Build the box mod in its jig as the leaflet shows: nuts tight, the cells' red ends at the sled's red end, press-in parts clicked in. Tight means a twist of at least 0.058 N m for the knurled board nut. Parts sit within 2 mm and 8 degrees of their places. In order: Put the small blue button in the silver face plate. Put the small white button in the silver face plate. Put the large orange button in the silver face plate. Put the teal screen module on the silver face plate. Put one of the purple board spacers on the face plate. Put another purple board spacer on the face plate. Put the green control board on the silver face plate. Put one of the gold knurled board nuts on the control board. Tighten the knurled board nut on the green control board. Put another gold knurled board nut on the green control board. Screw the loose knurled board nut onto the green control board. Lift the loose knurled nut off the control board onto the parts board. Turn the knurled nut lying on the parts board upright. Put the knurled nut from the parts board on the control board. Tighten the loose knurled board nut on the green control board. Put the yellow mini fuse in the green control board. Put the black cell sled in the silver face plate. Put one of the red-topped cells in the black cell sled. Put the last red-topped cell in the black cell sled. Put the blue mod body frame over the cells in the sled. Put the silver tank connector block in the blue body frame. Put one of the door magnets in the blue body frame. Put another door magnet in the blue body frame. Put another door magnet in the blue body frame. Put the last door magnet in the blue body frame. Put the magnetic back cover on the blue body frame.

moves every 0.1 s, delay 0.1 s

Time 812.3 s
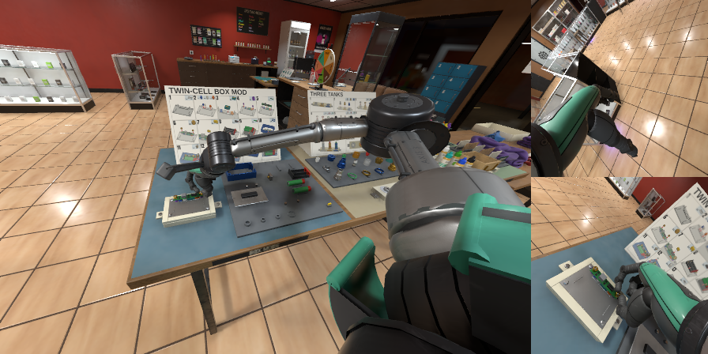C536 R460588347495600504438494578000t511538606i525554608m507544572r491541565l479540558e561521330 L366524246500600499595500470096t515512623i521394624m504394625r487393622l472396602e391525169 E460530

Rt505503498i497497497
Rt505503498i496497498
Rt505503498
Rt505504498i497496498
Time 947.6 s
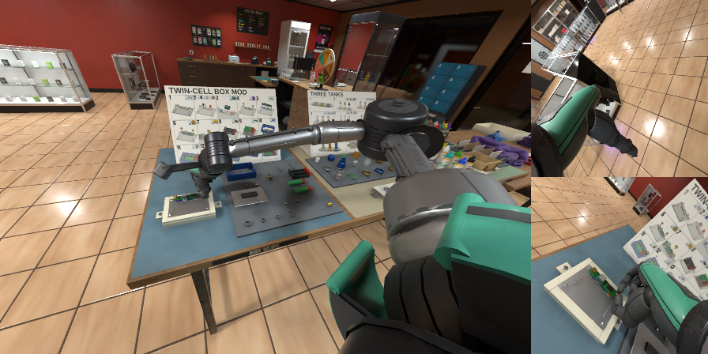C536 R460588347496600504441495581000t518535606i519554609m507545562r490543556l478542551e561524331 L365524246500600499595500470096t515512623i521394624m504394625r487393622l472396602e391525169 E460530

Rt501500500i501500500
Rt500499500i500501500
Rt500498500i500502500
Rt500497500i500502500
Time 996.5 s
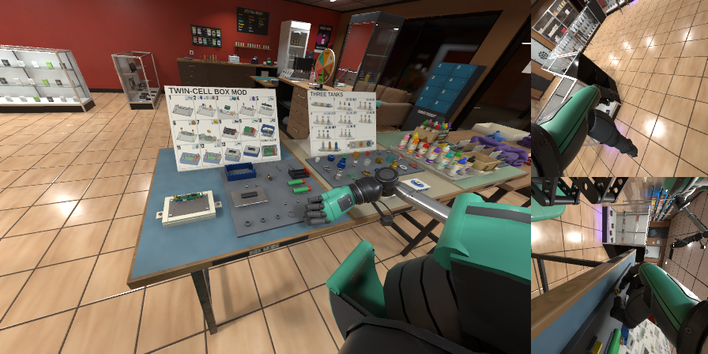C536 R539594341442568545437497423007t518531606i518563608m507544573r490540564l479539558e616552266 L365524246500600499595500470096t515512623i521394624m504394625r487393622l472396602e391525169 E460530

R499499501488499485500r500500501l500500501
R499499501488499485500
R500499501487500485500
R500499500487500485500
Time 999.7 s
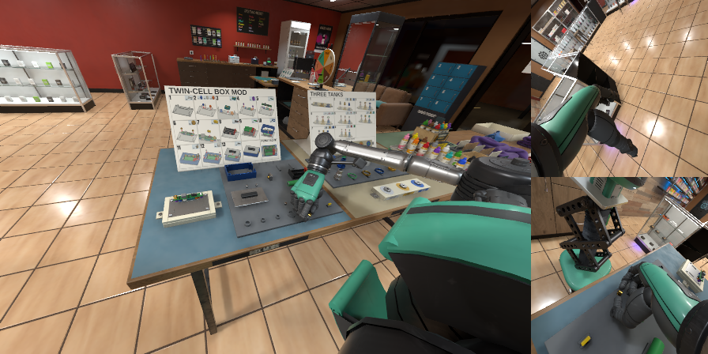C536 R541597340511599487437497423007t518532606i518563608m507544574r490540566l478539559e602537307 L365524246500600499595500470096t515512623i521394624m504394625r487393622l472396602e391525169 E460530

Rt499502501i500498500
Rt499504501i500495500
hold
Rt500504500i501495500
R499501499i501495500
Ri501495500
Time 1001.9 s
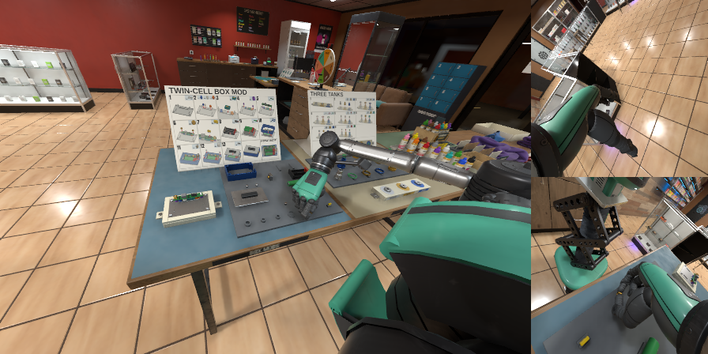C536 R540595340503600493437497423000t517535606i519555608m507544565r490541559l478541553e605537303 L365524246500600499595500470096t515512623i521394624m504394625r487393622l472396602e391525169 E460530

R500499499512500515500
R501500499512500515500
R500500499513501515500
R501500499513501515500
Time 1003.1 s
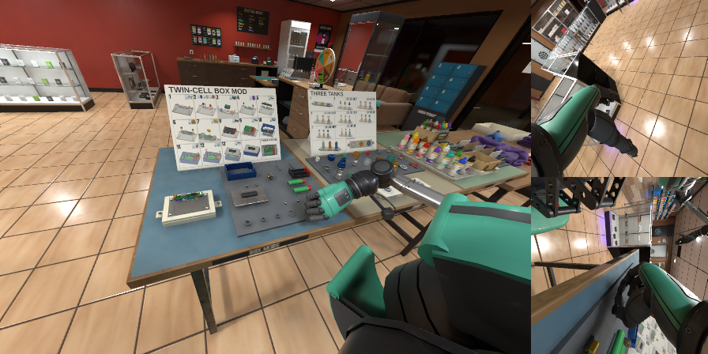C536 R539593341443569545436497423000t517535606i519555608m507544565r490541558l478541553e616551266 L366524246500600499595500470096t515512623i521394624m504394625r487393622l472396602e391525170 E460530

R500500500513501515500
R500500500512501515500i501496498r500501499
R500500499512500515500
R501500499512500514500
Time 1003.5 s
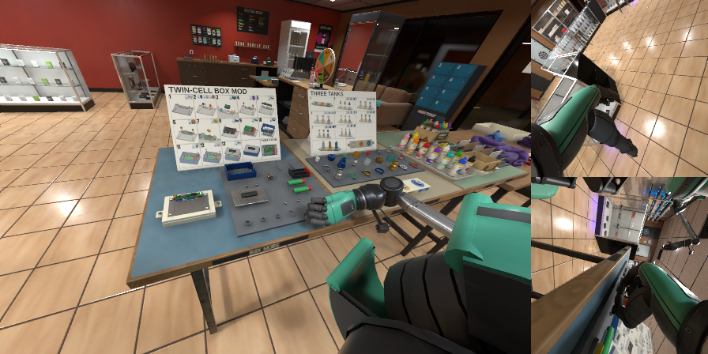C536 R538592341431546556436497423000t517535606i519555608m507544565r490542558l478541553e614561257 L366524246500600499595500470096t515512623i521394624m504394625r487393622l472396602e391525170 E460530

R501500500508501510500
R500500500t501504499m500501499r500501499l500501499
hold
hold
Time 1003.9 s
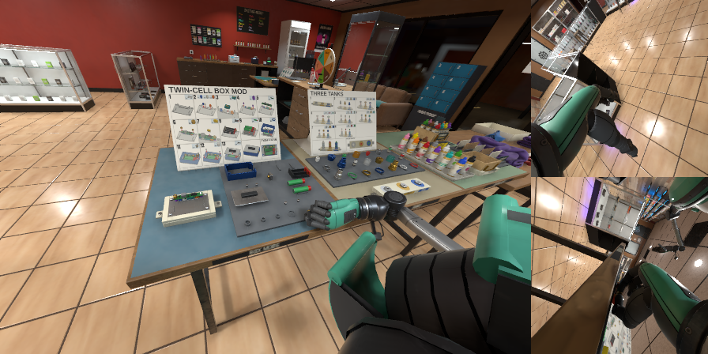C536 R538592341426532560436496423000t518535606i519554608m507545564r490542557l478541552e612565254 L366524246500600499595500470096t515512623i521394624m504394625r487393622l472396602e391525170 E460530

hold
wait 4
R500500500
R500501500
R500502500
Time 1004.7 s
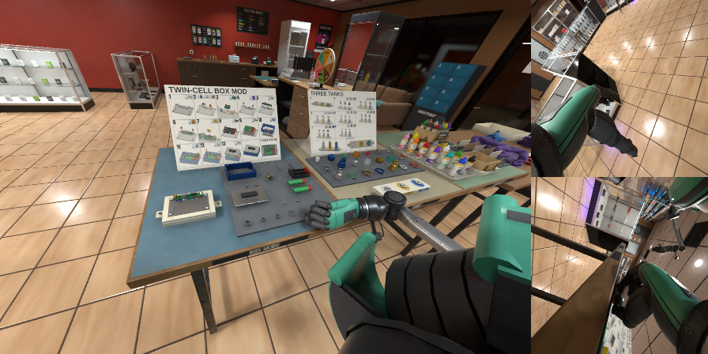C536 R538592341426532560436496423000t518536606i519555608m507545564r490543557l478542552e612565254 L366524246500600499595500470096t515512623i521394624m504394625r487393622l472396602e391525170 E460530

R500502500
R500502500
R500502500
R500502500
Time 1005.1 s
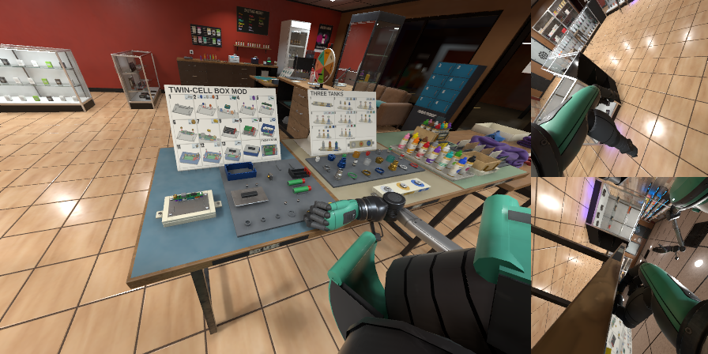C536 R538593341426532560436496423000t518536606i519555608m507545564r490543557l478542552e612565254 L366524246500600499595500470096t515512623i521394624m504394625r487393622l472396602e391525170 E460530

R500502500
R500502500
R500500500t501502499
Rt501503499m500500501l501499501
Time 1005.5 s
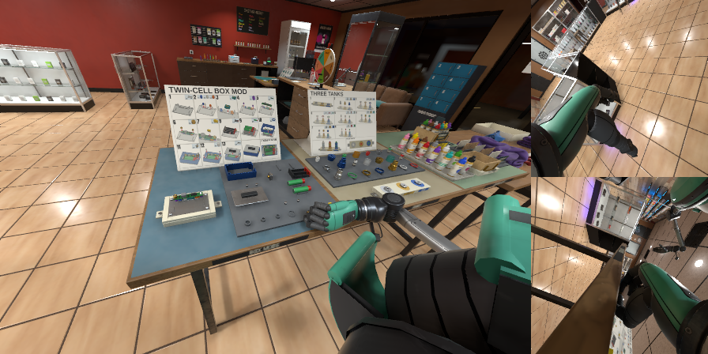C536 R538593341426532560436496423000t517536606i519555608m507545564r490543557l478542552e611566254 L366524246500600499595500470096t515512623i521394624m504394625r487393622l472396602e391525170 E460530

Rr500500501
hold
Rt501503499
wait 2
Rt500501499i500499499
Rt500499500i500501500
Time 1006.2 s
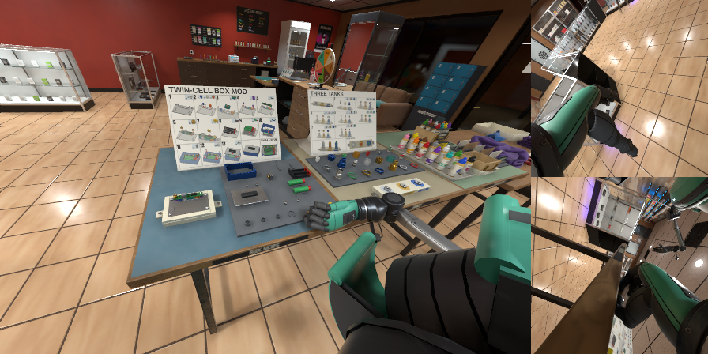C536 R538593341426532560436496423000t518535606i519555608m507545565r490543558l479541553e612565254 L366524246500600499595500470096t515512623i521394624m504394625r487393622l472396602e391525170 E460530

hold
Rt500498500i500502500
Rt500497501i500502500
Rt500495500i499504500
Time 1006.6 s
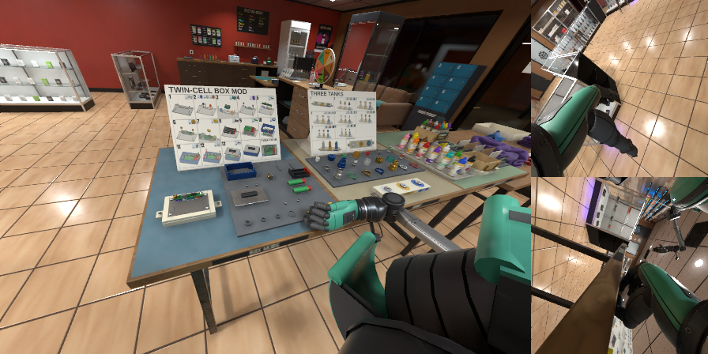C536 R538593341426532560436496423001t517534606i519556608m507545565r490543558l479541553e612565254 L366524246500600499595500470096t515512623i521394624m504394625r487393622l472396602e391525170 E460530

Rt500495500i499505500
hold
Rt501498500i500501500
hold
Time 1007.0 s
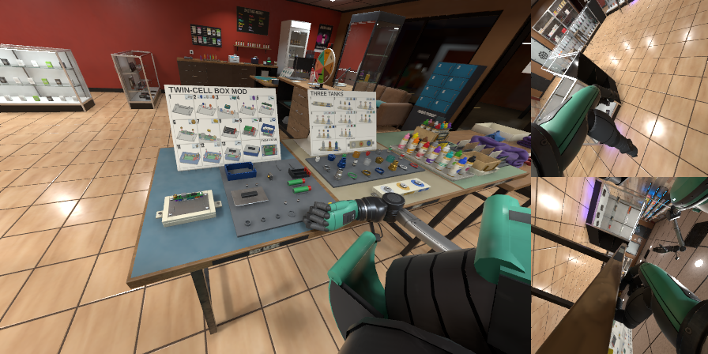C536 R538593341426532560436496423009t517529606i518561608m507545565r490543558l479541553e612565254 L366524246500600499595500470096t515512623i521394624m504394625r487393622l472396602e391525170 E460530

hold
R501497500t501498501i500503500m500499503r500500502l500499502
R501495500500500499500t501497501m500499505r500500503l500498503
R500496500495499494500t500499501m499500506r500498505l501498503
R499497501491499489500t499502500i499501500m499500506r500498504l501498503
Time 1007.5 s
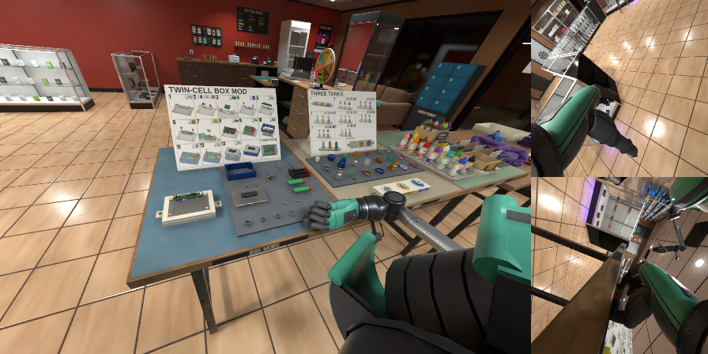C536 R539592341427534559436497423012t518526607i518563608m507544569r490542560l479539555e612565254 L366524246500600499595500470096t515512623i521394624m504394625r487393622l472396602e391525170 E460530

R499498501488499486500t499503500r500500502l500500502
R499498501488499485500m500500502r500500502l500500502
R499499501487499485500m500500501r500500502
R499499501487499486500r500499502l500500502
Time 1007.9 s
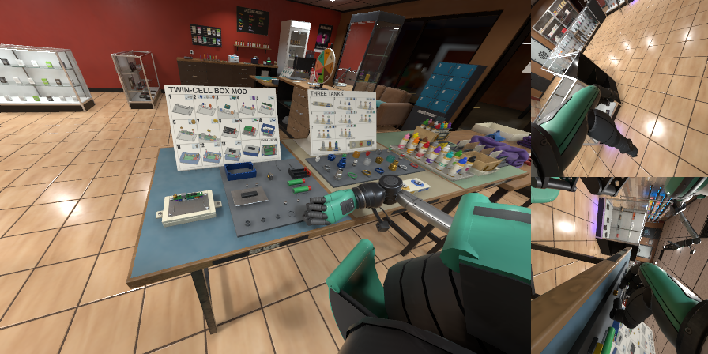C536 R538592341435557551437497423010t517529607i518564608m506544573r490541564l479538558e615556261 L366524246500600499595500470096t515512623i521394624m504394625r487393622l472396602e391525170 E460530

R500499501488500486500
R500498501488500486500l500501501
R499498501488499485500
R499499501488499485500
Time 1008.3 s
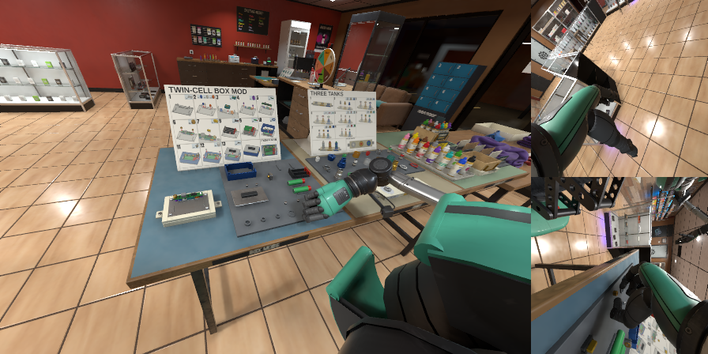C536 R539593341451579536437496423010t517529607i518564608m506544574r490540566l479539559e616545274 L366524246500600499595500470096t515512623i521394624m504394625r487393622l472396602e391525170 E460530

R499499501488499486500
R500499501487499486500
R500499501487499486500
R499499501488499485500
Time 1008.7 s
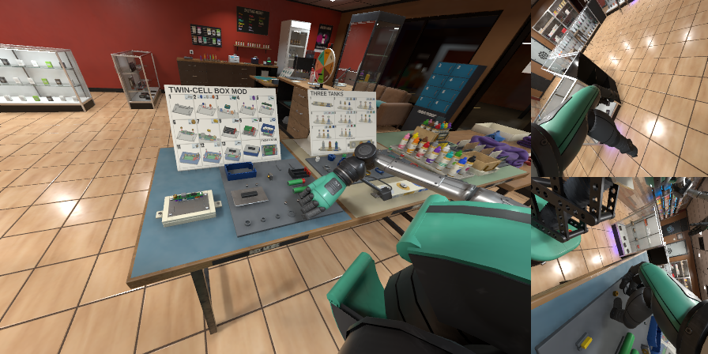C536 R539593341466591522437495422010t517529607i518564608m506544574r490540566l479539560e615541282 L366524246500600499595500470096t515512623i521394624m504394625r487393622l472396602e391525170 E460530

R499499501488499485500
R499499501488500485500
R499500501488500486500
R499499501488499487500
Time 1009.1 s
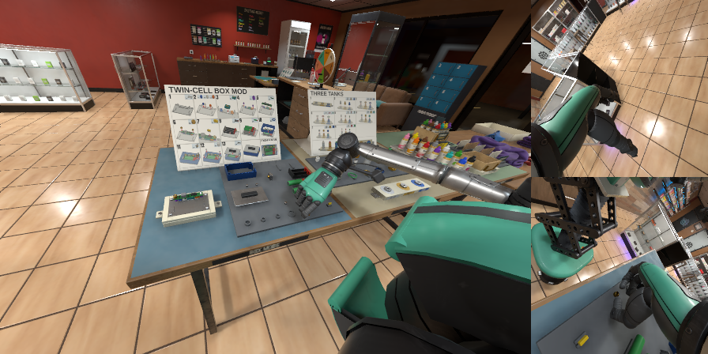C536 R539593341489599503437495423010t517529607i518564608m506544574r490540566l479539560e609537297 L366524246500600499595500470096t515512623i521394624m504394625r487393622l472396602e391525170 E460530

R500499500492499491500
hold
hold
hold
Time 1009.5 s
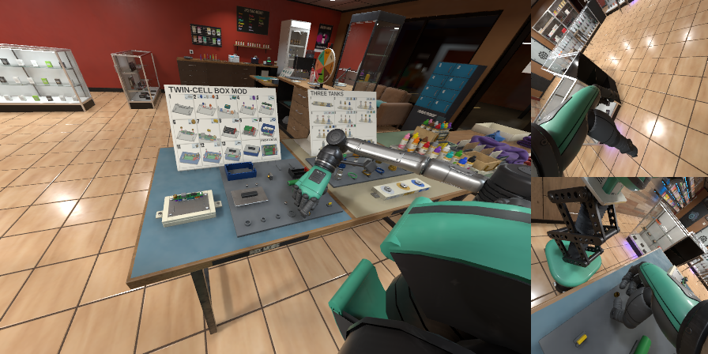C536 R540593340497600496437495423010t517529607i518564608m506544574r490540566l479539560e606537301 L366524246500600499595500470096t515512623i521394624m504394625r487393622l472396602e391525169 E460530

R500500500
hold
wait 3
R500503500
R500506500t500501500
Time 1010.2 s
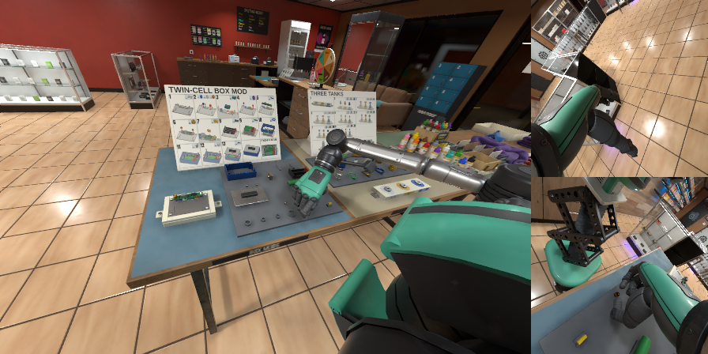C536 R540593340497600496437495423010t517529607i518564608m506544574r490540566l479539560e606537301 L366524246500600499595500470096t515512623i521394624m504394625r487393622l472396602e391525170 E460530

R500507500t501503499i501497499m500500499l500500499
R500506500t500502500i500498500m500500501l500499500
R500504500t500502499i500498499m501500500l500500499
Rt500500501i500500501m500500501l500500501
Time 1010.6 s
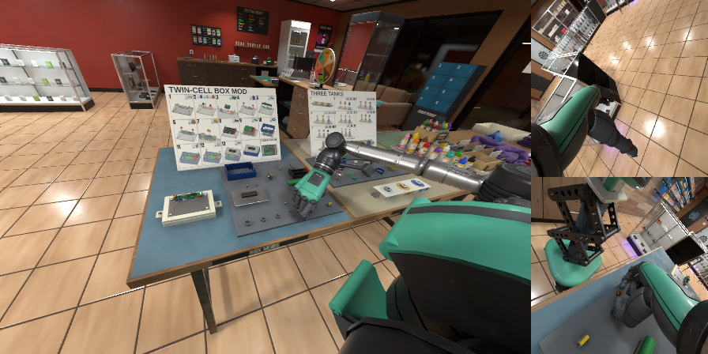C536 R540596340497600496437495423007t518531606i518562607m506544573r490540566l479539559e606537301 L366524246500600499595500470096t515512623i521394624m504394625r487393622l472396602e391525170 E460530

Rt500501500i500498500
Rt500503501i500496501
Rt500504500i500495500
Ri501495500
Rt500503500i501495500
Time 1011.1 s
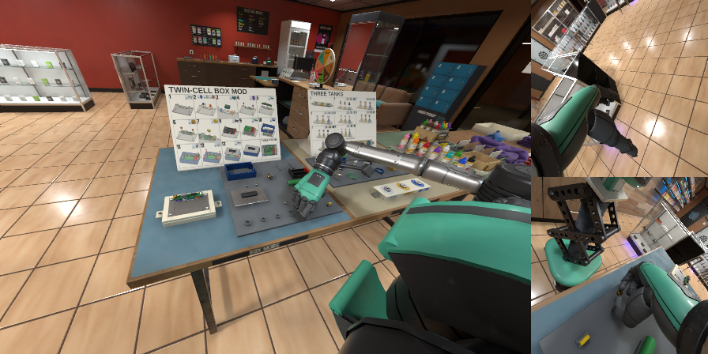C536 R540596341497600496437495423002t517534606i518559608m506543574r490540566l478539560e606537301 L366524246500600499595500470096t515512623i521394624m504394625r487393622l472396602e391525170 E460530

Rt500501500i500497500
Rt500499499i500498499l501500499
Rt500501498i500497498m500500497r500500497l501500497
hold
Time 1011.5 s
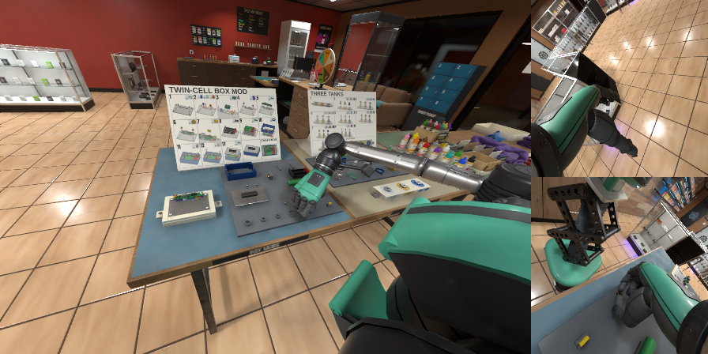C536 R540596340497600496437495423000t517535606i518557608m506543574r490540566l479539560e606537301 L366524246500600499595500470096t515512623i521394624m504394625r487393622l472396602e391525170 E460530

Rt501503499i501497499m500500497
Rm500500497r500500497l500500497
Rm500500497
Ri500497499m500500497r499500497
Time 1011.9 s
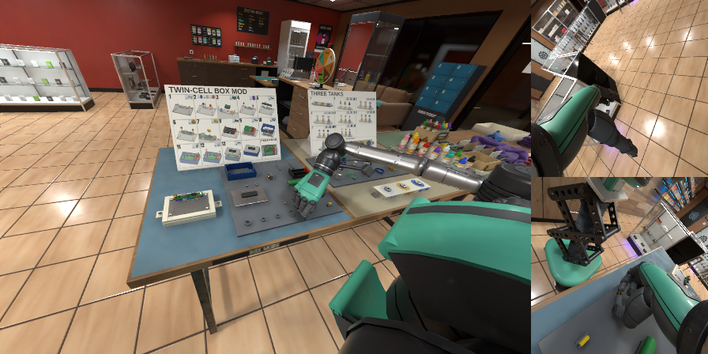C536 R540596340497600496437495423000t518535605i519556607m506543570r491540562l479539557e606537301 L366524246500600499595500470096t515512623i521394624m504394625r487393622l472396602e391525170 E460530

Rm500500497r499501498l500501498
R500497500
R499492501500501500500
R490488501500507500500t500503499m500501499r500501499l500501499
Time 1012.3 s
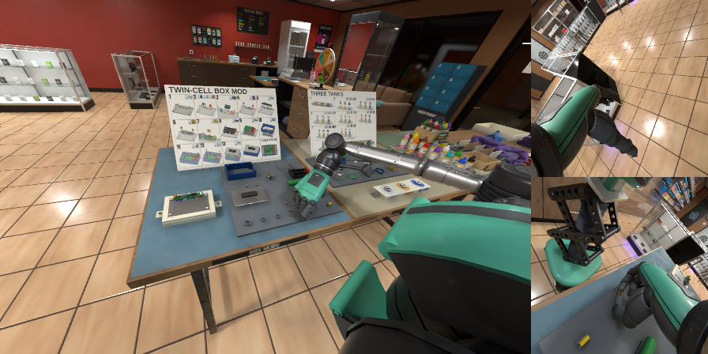C536 R540595341497600496437495423000t518535606i519556608m506544566r490541559l478540554e606537301 L366524246500600499595500470096t515512623i521394624m504394625r487393622l472396602e391525170 E460530

R478486502500514500500
R464486503500522500500
R454486504500529500500
R450488504500533500500
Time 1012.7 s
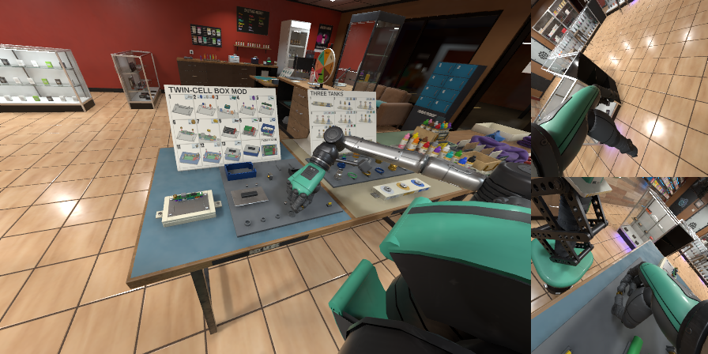C536 R529590341496600497420495440000t518535606i519556608m506544565r490542558l478541553e605536302 L366524246500600499595500470096t515512623i521394624m504394625r487393622l472396602e391525170 E460530

R449490505501534501500
R449491505501534501500
R448492504501533501500
R448493504501533501500
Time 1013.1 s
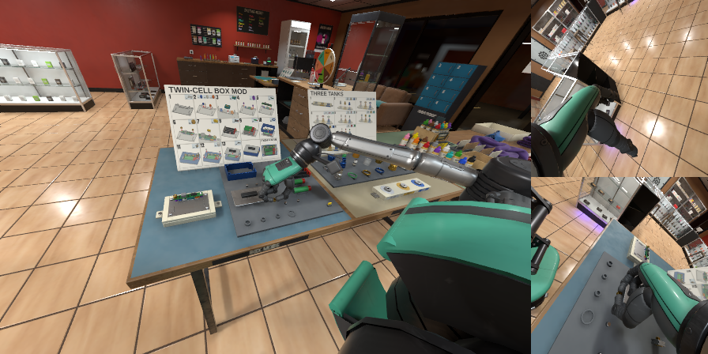C536 R510586343496600498403496477000t518535606i519556608m506544565r490542558l478541553e603536305 L366524246500600499595500470096t515512623i521394624m504394625r487393622l472396602e391525170 E460530

R448495504501534501500
R448495505501534501500
R448495505501533501500
R448497505501533501500e457496534
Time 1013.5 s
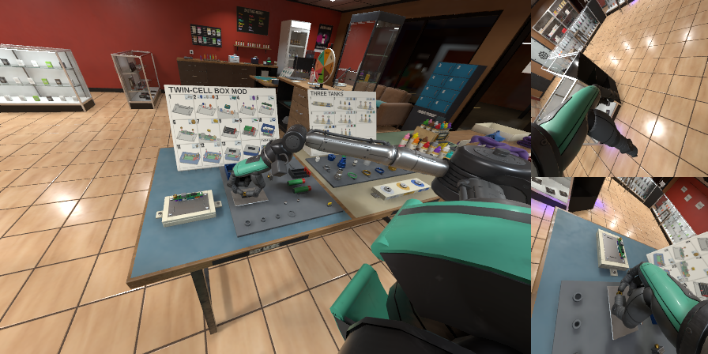C536 R489584345496600500403496524000t518535606i519556608m506544565r490542558l478541553e595535314 L366524246500600499595500470096t515512623i521394624m504394625r487393622l472396602e391525170 E460530

R448498505501533501500
R454499505502530501500
R461502503502526500500
R472504503502519500500
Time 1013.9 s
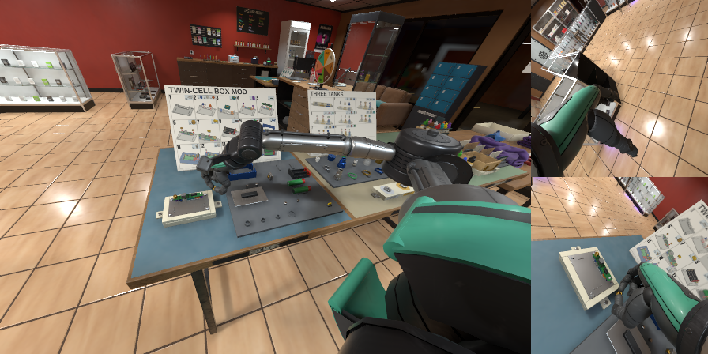C536 R467584346496600502426496567000t518535606i519556608m506544565r490542558l478541553e570534329 L365524246500600499595500470096t515512623i521394624m504394625r487393622l472396602e391525170 E460530

R482506502501512500500
R492505501501506500500
hold
hold
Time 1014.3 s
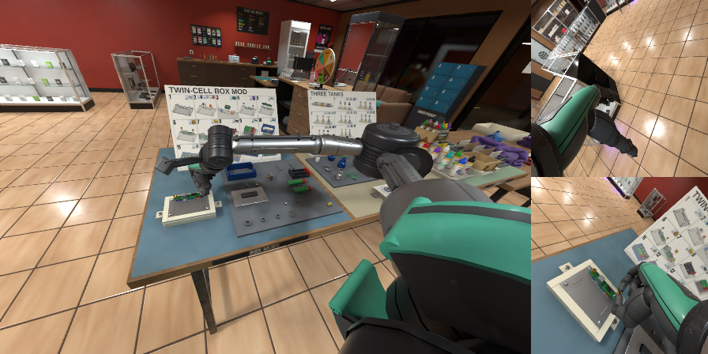C536 R460586347496600503438495578000t518535606i519556608m506544565r490542558l478541553e563535331 L366524246500600499595500470096t515512623i521394624m504394625r487393622l472396602e391525170 E460530

hold
hold
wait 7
R500502500
R501503500
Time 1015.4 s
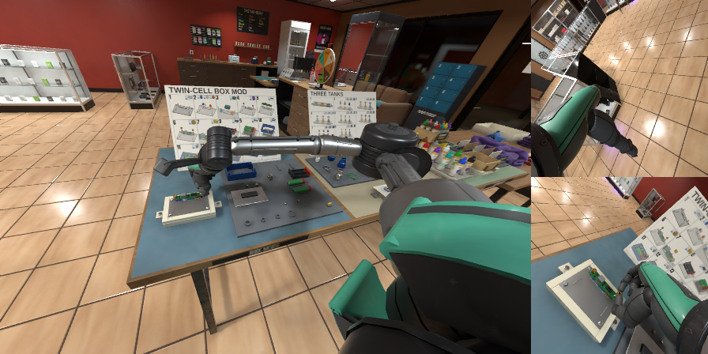C536 R460586347496600504437495578000t518535606i519556608m506544565r490542558l478541553e563535331 L366524246500600499595500470096t515512623i521394624m504394625r487393622l472396602e391525170 E460530

R501503500
R500502500
R500502500
R500502500
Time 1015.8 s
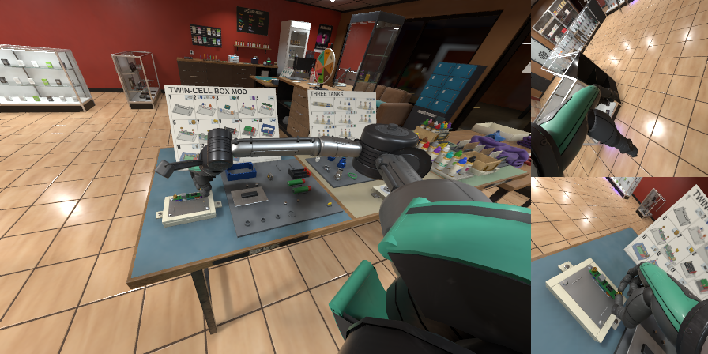C536 R460587347496600504437495578000t518535606i519556608m506544565r490542558l478541553e563535331 L366524246500600499595500470096t515512623i521394624m504394625r487393622l472396602e391525170 E460530

R500502500
R500502500
R500502500
R500502500
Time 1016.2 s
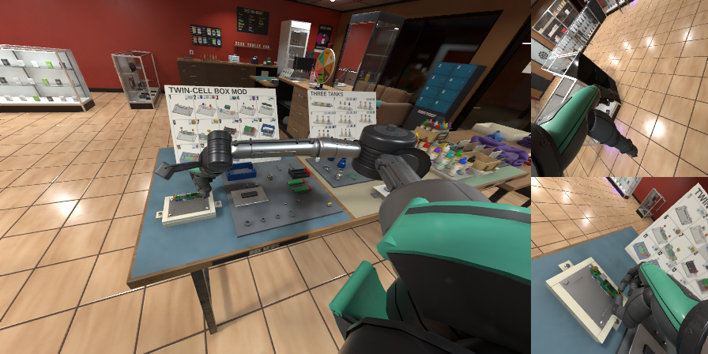C536 R460588347496600504437495578000t518535606i519556608m506544565r490542558l478541553e563535331 L366524246500600499595500470096t515512623i521394624m504394625r487393622l472396602e391525170 E460530

hold
R500501499
R500501499i501496498
hold
